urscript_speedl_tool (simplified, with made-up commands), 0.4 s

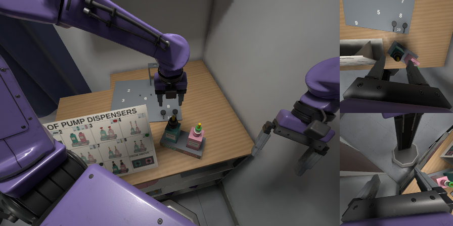R 274 388 135, -22 88 -42, -89 0 46, 94. L 2 418 356, 0 99 10, 100 0 4, 58. Base. Head 28 54. Camera 700, 0 81 59, 100 0 0

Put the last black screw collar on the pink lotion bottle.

right: speedl(in_tool([0.000, 0.000, 0.000, 0.00, 0.00, 0.00]), a=5)
right: rq_move(0)
left: speedl(in_tool([0.217, -0.053, 0.071, 0.00, 0.90, -0.02]), a=5)
left: rq_move(97)
set_base([0.000, 0.000, 0.000])
set_head([0.00, 0.00])
